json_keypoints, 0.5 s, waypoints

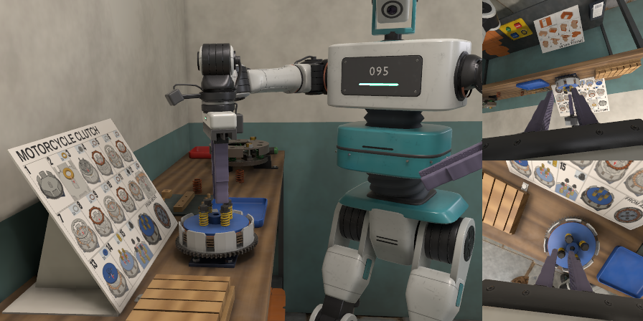R 597 -122 952, 0 0 -100, -63 -78 0, 24. L 415 216 997, 33 -80 -50, 92 38 0, 40. Base. Camera 1229 463 1196, -75 -63 -20, -64 77 -2
{"right": {"points": [596.7, -121.9, 1072.5, 610.6, -105.0, 952.4, 583.0, -139.0, 952.5]}, "left": {"points": [375.5, 311.9, 1057.1, 443.0, 227.1, 997.3, 387.3, 204.2, 997.3]}, "base": [0.0, 0.0, 0.000]}

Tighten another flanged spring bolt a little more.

{"right": {"points": [592.7, -116.0, 1056.7, 598.3, -107.9, 936.7, 587.3, -124.6, 936.7]}, "left": {"points": [375.5, 311.7, 1057.1, 443.0, 227.0, 997.3, 387.3, 204.0, 997.3]}}
